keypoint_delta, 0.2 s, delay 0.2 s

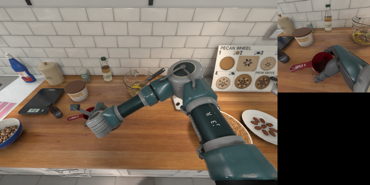R -248 476 320, -63 76 14, 20 0 98, 96, tips 15 -11 123, 21 102 125, 4 103 125, -13 103 122, -28 102 103. Base. Head 0 44. Camera 521, 0 70 72, 100 0 0

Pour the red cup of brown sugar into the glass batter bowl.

R528442497495497510501498499t500503501i499500500m500500500r500500500l500500500
